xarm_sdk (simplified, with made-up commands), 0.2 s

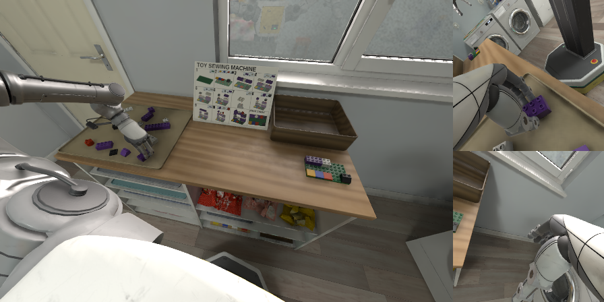R 463 -469 248, 0 0 -100, 97 -26 0, 104, tips 9 -10 133, 25 112 135, 7 113 135, -11 113 131. L 380 546 29, 0 0 -100, 10 100 0, 28, tips 15 -27 134, 26 -72 136, 7 -72 136, -11 -43 71. Base. Head 24 48. Camera 125 32 533, 61 27 -74, 41 -91 0
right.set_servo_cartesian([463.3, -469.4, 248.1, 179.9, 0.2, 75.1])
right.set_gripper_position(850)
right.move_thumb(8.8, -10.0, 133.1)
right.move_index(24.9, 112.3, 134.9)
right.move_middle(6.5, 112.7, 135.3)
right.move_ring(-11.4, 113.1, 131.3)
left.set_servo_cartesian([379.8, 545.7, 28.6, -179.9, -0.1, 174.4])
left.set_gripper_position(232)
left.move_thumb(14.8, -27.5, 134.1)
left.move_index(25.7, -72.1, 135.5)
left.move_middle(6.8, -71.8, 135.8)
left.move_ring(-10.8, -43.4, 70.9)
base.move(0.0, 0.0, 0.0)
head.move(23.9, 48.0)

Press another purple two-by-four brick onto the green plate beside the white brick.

right.set_servo_cartesian([463.5, -469.3, 248.1, 179.9, 0.1, 75.1])
left.set_servo_cartesian([379.7, 545.5, 27.8, -179.9, -0.1, 174.4])
left.set_gripper_position(87)
left.move_thumb(18.9, -63.8, 120.5)
left.move_index(23.7, -55.1, 129.5)
left.move_middle(5.8, -56.9, 128.8)
left.move_ring(-10.9, -43.4, 68.0)
base.move(0.2, -0.2, 0.0)
